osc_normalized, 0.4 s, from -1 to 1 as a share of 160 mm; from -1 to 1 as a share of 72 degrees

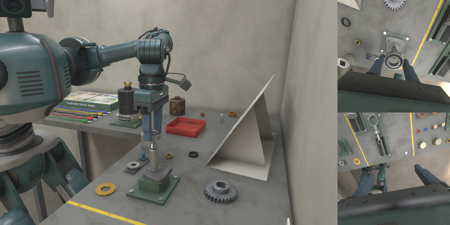R 331 -368 348, 0 0 -100, 0 -100 0, 110. L 448 22 171, -1 0 -100, 0 -100 0, 51. Base. Camera 709 -505 406, -36 88 -29, 93 38 -1

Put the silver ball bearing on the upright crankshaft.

[0.000, 0.000, 0.000, 0.000, 0.000, 0.000, -1.00, 0.009, -0.009, -0.197, 0.000, 0.000, 0.000, 0.26, 0.000, 0.000, 0.000]
